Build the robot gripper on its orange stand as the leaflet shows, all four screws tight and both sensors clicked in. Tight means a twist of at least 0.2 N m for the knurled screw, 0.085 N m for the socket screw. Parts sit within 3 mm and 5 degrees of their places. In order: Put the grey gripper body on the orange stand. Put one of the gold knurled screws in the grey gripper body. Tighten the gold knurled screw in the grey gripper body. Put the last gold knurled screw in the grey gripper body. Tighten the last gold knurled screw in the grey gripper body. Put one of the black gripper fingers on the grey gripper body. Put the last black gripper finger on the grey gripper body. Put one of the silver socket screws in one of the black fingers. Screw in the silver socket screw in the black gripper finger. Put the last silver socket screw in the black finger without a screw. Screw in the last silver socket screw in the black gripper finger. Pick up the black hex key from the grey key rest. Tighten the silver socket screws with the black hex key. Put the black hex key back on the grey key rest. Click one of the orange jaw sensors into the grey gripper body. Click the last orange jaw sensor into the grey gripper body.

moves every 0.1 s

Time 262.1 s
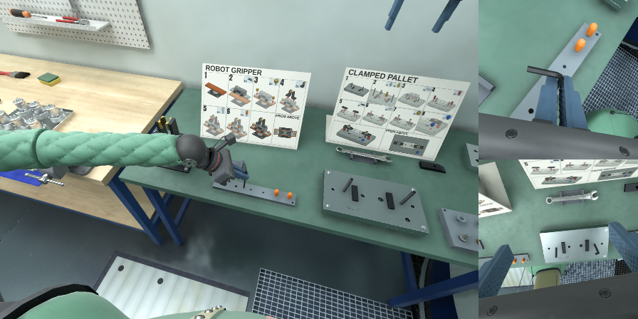C550 R617559414500600500599500485110e670536302 L507649356572568513519499402005e346590328 E508549

L502509494502498491500
L500510497
L500507498500500499500
hold
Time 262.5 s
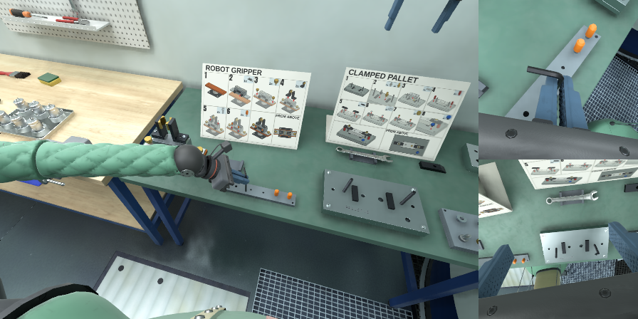C550 R617560414500600500599500485110e670536302 L507652355576564515519499402005e344595324 E508549

hold
hold
L500499499
hold
L501499499
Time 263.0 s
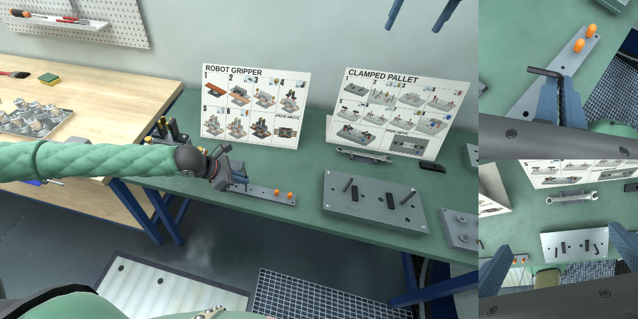C550 R617560414500600500599500485110e670536302 L507652355576564515519500402005e344595324 E508549

L501499499
hold
hold
L503499500
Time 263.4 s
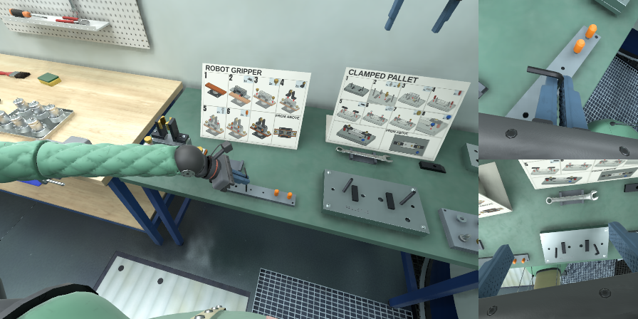C550 R617560414500600500599500485110e670536302 L508652355576564515519500402005e344595324 E508549

L506500502
L508500504500499501500
L509500504
L508500503
